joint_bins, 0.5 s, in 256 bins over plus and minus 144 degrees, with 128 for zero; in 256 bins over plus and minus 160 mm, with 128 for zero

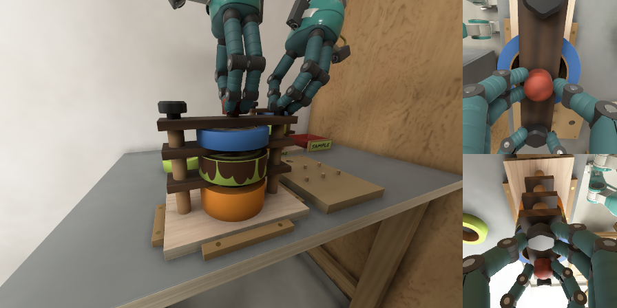R joints 111 99 -82 123 -58 68 49, 403 -229 1010, 4 40 -92, -100 8 -1, 23, tips 0 -21 145, 12 19 146, -12 20 146. L joints 135 20 -88 79 -63 82 80, 410 -141 1010, -1 0 -100, 100 -8 -1, 27, tips 0 22 146, 12 -20 147, -12 -22 147. Torso joints 431. Base. Head -25 18. Camera 188 -39 1009, 86 -39 -32, -42 -91 0

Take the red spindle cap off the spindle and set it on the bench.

127 128 128 128 128 127 128 17 128 128 128 128 128 128 128 128 128 129 127 128 127 128 129 128 13 128 102 114 128 147 119 128 150 119 128 128 128 128 128 128
